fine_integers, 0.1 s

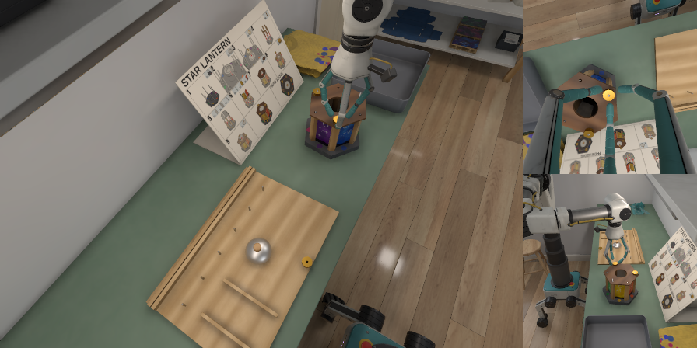R 430 -439 163, 0 0 -100, 68 73 0, 36, tips 0 -24 199, 21 12 200, -21 12 199. Base. Camera 312 67 706, 33 -41 -85, -86 -51 -8
42959,-43897,16339,-11561,-29201,-51,3580,0,-2385,19934,2102,1249,19953,-2121,1246,19930,0,0,0

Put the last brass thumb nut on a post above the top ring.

42104,-40046,17797,-7397,-30511,-64,3572,0,-2406,19939,2077,1244,19951,-2148,1241,19931,3,2,0
